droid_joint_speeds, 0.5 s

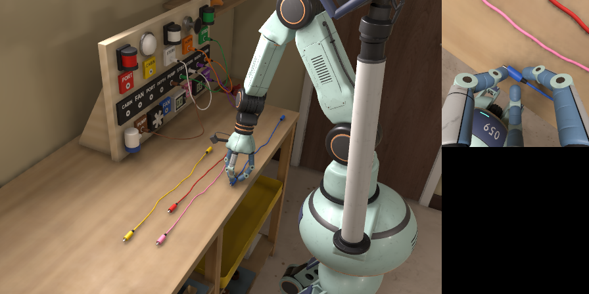R joints 11 20 136 46 28 36, 308 15 24, -1 32 -95, 0 -95 -33, 24, tips 0 -20 146, 17 10 147, -17 10 147. Torso joints 283. Base. Camera -104 1043 877, 34 -76 -56, -90 -44 4

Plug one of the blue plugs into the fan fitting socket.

[-0.02, 0.04, 0.00, 0.10, -0.04, -0.09, 0.81, 0.000, 0.000, 0.000, 0.000, 0.000, 0.000, 0.000, 0.000, 0.000, 0.000, 0.000, 0.000, 0.000]
